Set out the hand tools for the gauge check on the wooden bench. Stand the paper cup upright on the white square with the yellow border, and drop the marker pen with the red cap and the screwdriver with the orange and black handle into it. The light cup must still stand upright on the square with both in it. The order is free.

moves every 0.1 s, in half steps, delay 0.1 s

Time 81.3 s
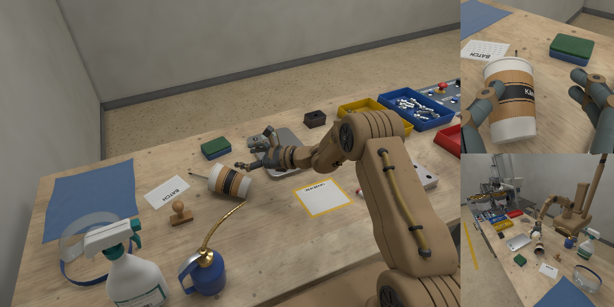C541 R500631396423537552556499583062t500461622i510538623m490538623e545568333

R494502497491490491500t500484500i500517500m500517500
R491502496485488488500t500486500i500514500m500514500
R488502495482486482500t500490500
R487502493482486478500t500495500
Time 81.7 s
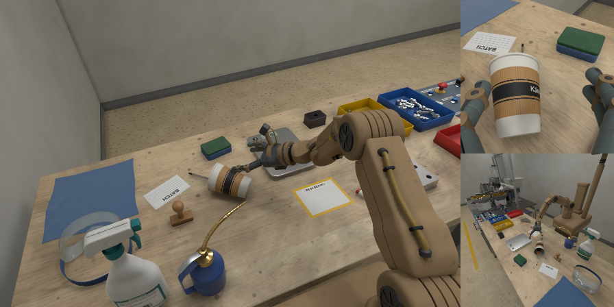C541 R498631394423546544550502586094t500445623i510554624m490554623e545567332

R486502491482488473500t500499500
R485502492483490471500
R485504492485492467500
R485504492489494465500
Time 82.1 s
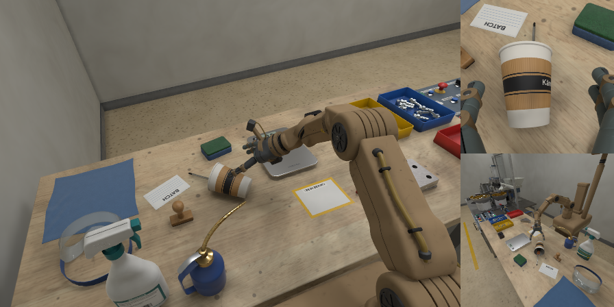C541 R495632392430565529543505590102t500441623i510558623m490558623e541566332

R485502492491498464500
R486504491492500463500
R486504489497502463500
R484504490501504463500
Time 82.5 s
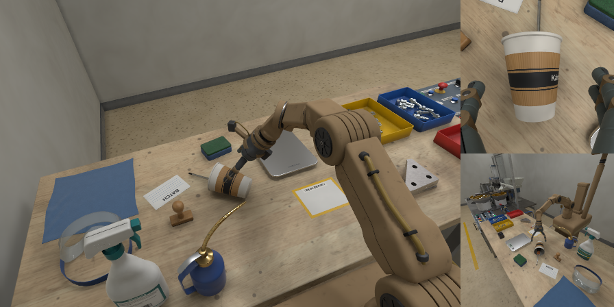C541 R492634390450584522541500591102t500441623i510558623m490558623e534566330

R484504490507506465500
R485506488509508466500
R485506488513508469500
R484506490517508471500
